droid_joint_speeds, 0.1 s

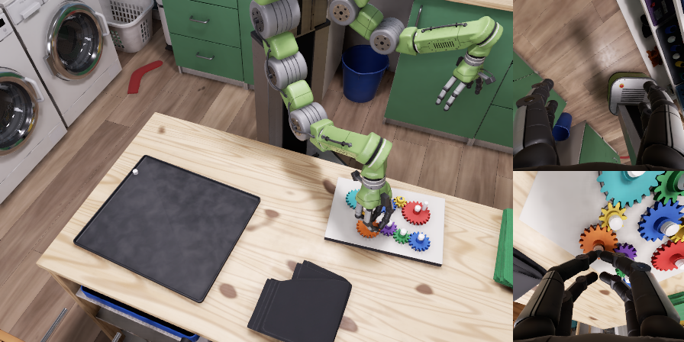R joints 2 22 18 82 129 136 38, 622 -216 74, 26 -1 -97, 3 100 0, 3, tips 19 -9 147, 18 10 147, -18 9 147, -18 -9 147. L joints 26 -35 89 63 71 -161 136, 397 350 97, 0 0 -100, 0 -100 0, 126, tips 18 74 147, 18 -74 147, -18 -74 147, -18 74 147. Torso joints 642. Base. Camera 1037 -808 1148, -55 30 -78, 52 85 -4

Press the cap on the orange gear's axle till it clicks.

[0.00, 0.03, -0.09, -0.04, 0.11, -0.15, 0.11, 1.00, 0.000, 0.010, -0.008, 0.000, -0.037, -0.014, 0.000, -0.025, -0.014, 0.000, 0.021, -0.014, -0.01, 0.03, -0.01, -0.02, -0.01, 0.00, 0.01, 0.00, 0.000, 0.000, 0.000, 0.000, 0.000, 0.000, 0.000, 0.000, 0.000, 0.000, 0.000, 0.000, -0.001, 0.000, 0.000, 0.00]
